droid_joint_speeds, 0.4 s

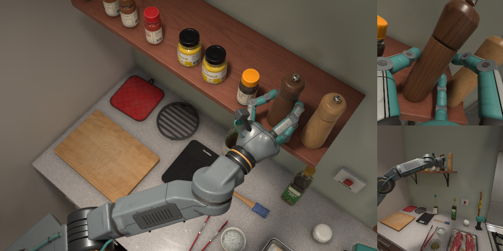R joints 34 32 37 56 45 17, 738 -280 1620, 100 3 7, 3 -100 1, 51, tips 0 -44 147, 23 16 145, -23 17 145. Torso joints 578. Camera 291 -429 2341, 32 33 -89, 71 -70 -1

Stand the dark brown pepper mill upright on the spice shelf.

[0.00, 0.00, 0.00, 0.00, 0.00, 0.00, 0.37, 0.000, -0.031, 0.000, 0.049, 0.026, 0.003, -0.051, 0.023, 0.003, 0.000]
